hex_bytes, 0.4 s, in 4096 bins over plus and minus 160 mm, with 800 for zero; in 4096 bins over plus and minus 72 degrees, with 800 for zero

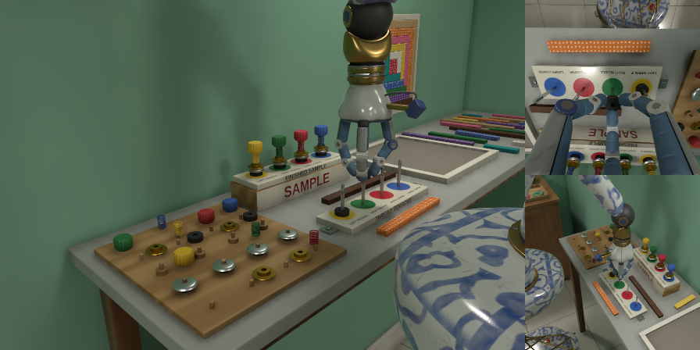R 165 238 719, 1 100 0, -97 1 -24, 19, tips 0 -18 146, 16 10 146, -15 8 146. Base. Camera 314, -1 32 95, 100 4 0

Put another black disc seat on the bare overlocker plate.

8038049C4800800800F7C800800800800800800800800800800800800
